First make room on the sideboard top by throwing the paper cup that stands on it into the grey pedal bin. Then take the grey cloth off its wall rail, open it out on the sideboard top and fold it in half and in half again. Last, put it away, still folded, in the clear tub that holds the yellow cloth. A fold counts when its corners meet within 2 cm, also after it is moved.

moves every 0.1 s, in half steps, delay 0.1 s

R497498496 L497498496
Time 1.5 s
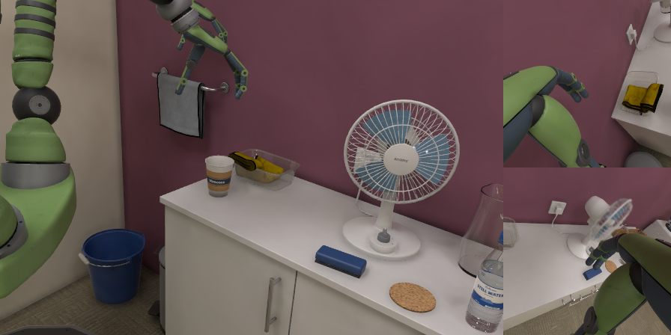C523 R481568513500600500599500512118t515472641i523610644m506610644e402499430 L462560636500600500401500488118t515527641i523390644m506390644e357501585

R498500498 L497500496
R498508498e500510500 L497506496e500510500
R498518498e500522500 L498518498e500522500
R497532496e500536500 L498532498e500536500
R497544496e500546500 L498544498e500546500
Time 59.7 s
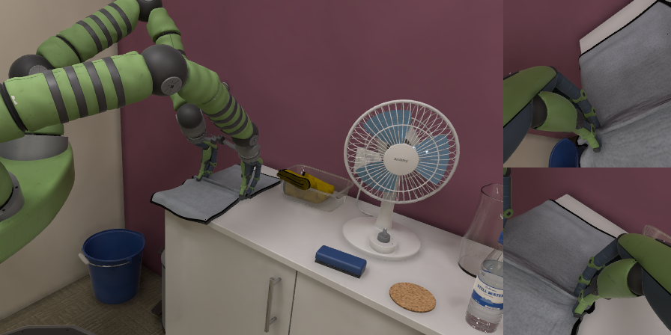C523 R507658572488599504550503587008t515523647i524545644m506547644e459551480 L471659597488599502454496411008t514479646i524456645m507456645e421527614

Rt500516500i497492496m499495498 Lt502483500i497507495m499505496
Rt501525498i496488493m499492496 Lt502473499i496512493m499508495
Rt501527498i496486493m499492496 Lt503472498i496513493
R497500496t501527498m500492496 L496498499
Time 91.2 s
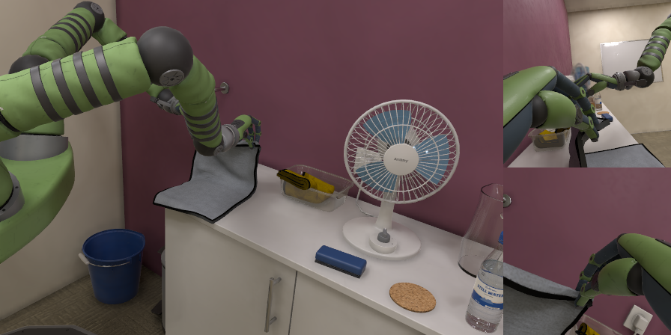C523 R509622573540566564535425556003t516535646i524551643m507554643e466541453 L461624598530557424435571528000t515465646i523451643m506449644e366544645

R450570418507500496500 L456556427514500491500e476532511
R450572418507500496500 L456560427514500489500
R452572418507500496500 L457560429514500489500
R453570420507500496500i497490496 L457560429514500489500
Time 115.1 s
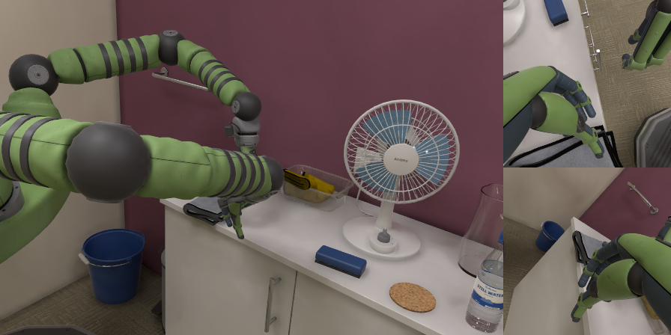C523 R499646485507597525452481586030t515518647i523564644m506563643e457563379 L496644526445583508425447539040t515487647i523432644m506431644e447559598

R444598436499512504500 L512518479516506519500
R452614449499514504500 L504508491508504509500
R460626455501518506500
R468608466501516504500
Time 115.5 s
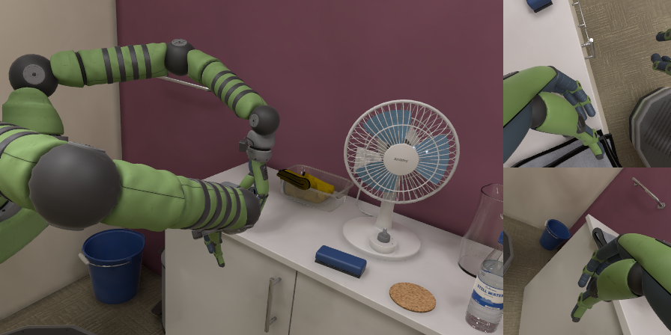C523 R491661475506597525459480589030t515518647i523564644m506563643e452570371 L498647523437576518432436536042t515487647i523431644m506430644e451562589

R479572478
R490534490
hold
hold
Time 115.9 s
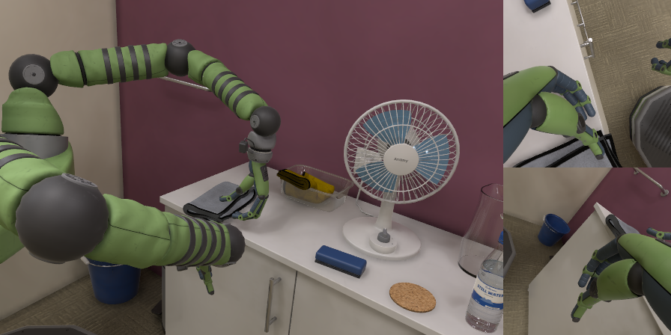C523 R488672472506597525464479591030t515518647i523564644m506563643e450576369 L498647523438576518433436536042t515487647i523431644m506430644e451562589

R498500500
L498498500
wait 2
R498498502 L496498503
R499498504
hold
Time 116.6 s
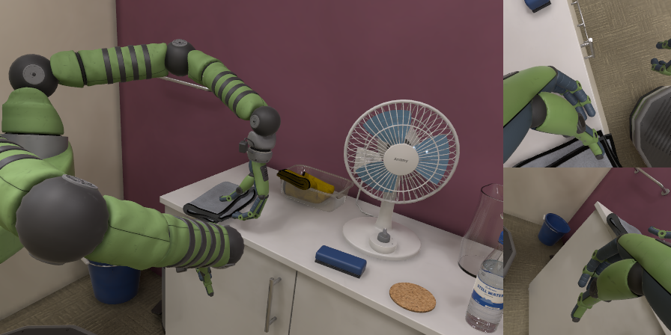C523 R488673472506597525464479591030t515518647i523564644m506563643e451576369 L498647523438576518432436536042t515487647i523431644m506430644e451562589

hold
L498500500
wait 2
L491522506
L482542512
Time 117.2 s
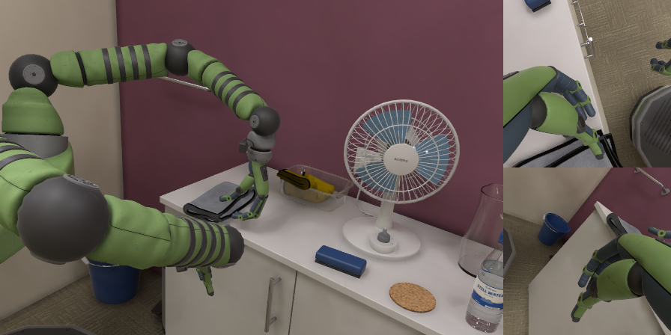C523 R488673472506597525464479591030t515518647i523564644m506563643e451576369 L498647523438576518432436536042t515487647i523431644m506430644e451562589

L473552518e496530519
L472544520
L472528520
L472516520
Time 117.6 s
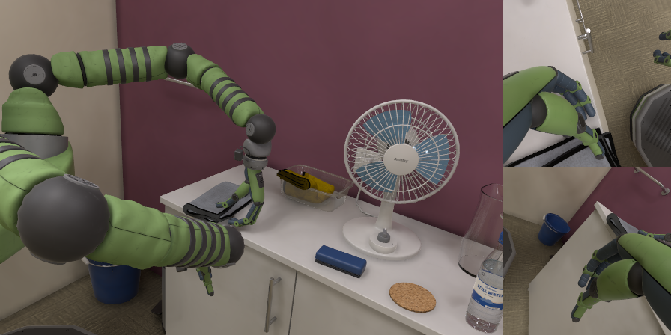C523 R488673472506597525464479591030t515518647i523564644m506563643e451576369 L494654525438576518433436536042t515487647i523431644m506430644e450565593

L472506520
L472504520i500501500
L475502519t500497500i499503499m500500501
L481500516t500492501i499506499m500501500
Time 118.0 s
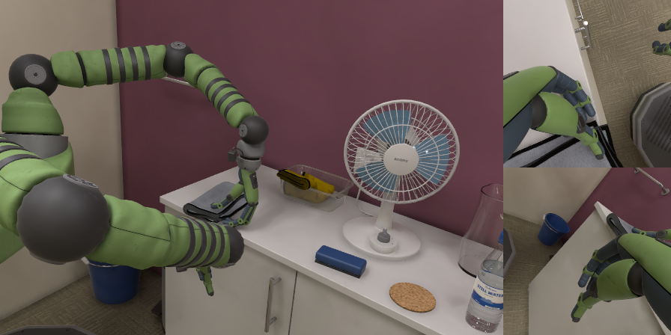C523 R488673472506597525464479591030t515518647i523564644m506563643e451576369 L491655528438577518432437537041t515487647i523431644m506432643e448564597

L488496511t501486501i499509498m500503499
L493492506t501485501i499509498m499504499
L498488502t501484500i499510498m499507499
L500486500t500487499i499509498m500507499
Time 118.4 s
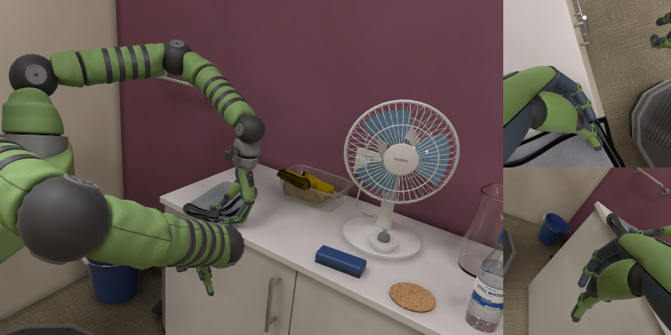C523 R488673472506597525464479591030t515518647i523564644m506563643e451576369 L489655530438576518432436537018t516472648i522442642m506436642e447563598

Lt500494499i500505500m500506500
Lt500499499
Lt500500499i501502501m500503501
Lt499500500
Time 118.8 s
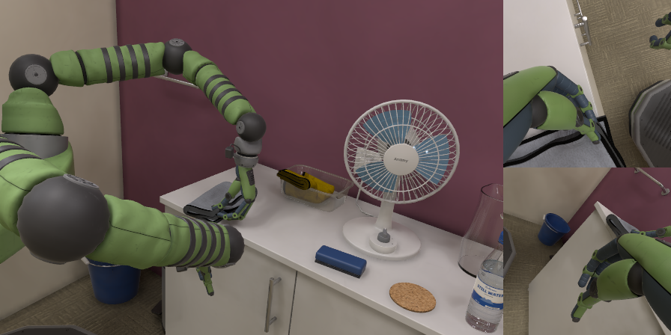C523 R488673472506597525464479591030t515518647i523564644m506563643e451576369 L489653529438576518432436536011t516470647i523446643m506443643e447562598

L500498500t500501500i500500501m500501500
Lt500505500i500497500m500498500
Lt500507500i500495501m500496501
L498498500t499507500i501495501
hold
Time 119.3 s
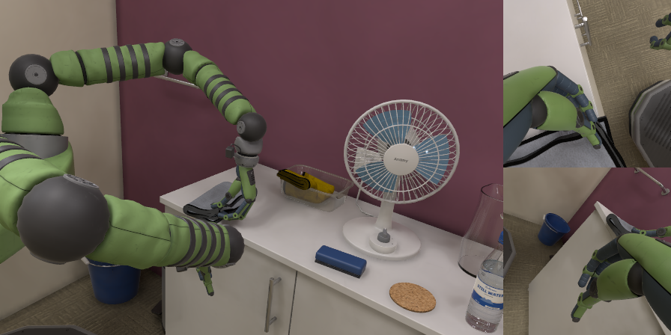C523 R488673472506597525464479591030t515518647i523564644m506563643e451576369 L490653529438576518432436536021t515477647i523441644m506440644e448562597

Lt500499500i500502500m500502500
Lt500493500i499505498m500502499
Lt501485500i499509497m500504498
Lt501480499i498511496m500506498
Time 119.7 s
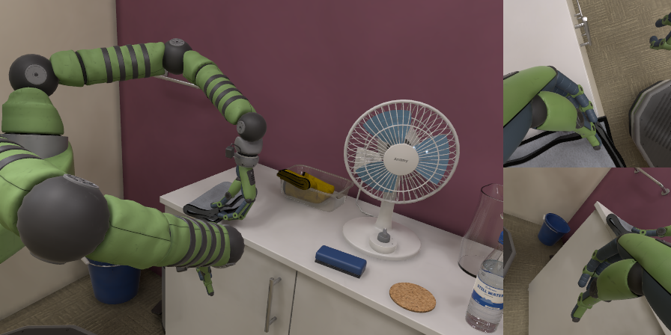C523 R488673472506597525464479591030t515518647i523564644m506563643e451576369 L489653529438576518432436536012t515471647i523445642m506442643e448562597

Lt501483499i499510497m500506498
L500498500t501484498i499510497m500507498
Lt501484498
L502500500t501482498i498510496m500507498
Lt501481498i498511496m500507498
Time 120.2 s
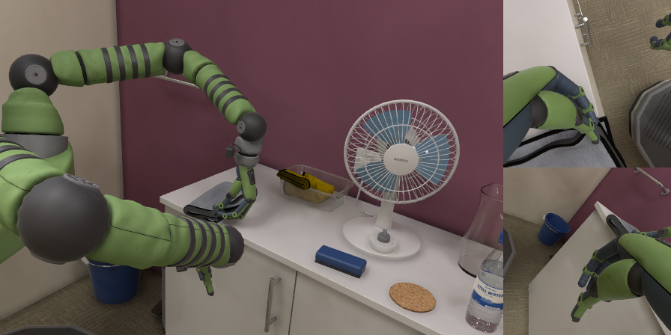C523 R488673472506597525464479591030t515518647i523564644m506563643e451576369 L490653529438576518432436536006t515468646i523448642m506445643e448562597

L502502500
hold
Lt501480498m499507498
L498498500
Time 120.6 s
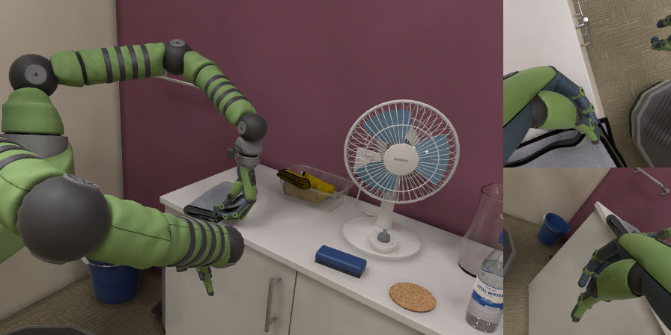C523 R488673472506597525464479591030t515518647i523564644m506563643e451576369 L490654529438576518432436536005t515468647i523449642m506446643e448563597

L491482504i498511496
L482464510m500507497
L475450516e482470522
L473446518e479466525
L478458513e484478520
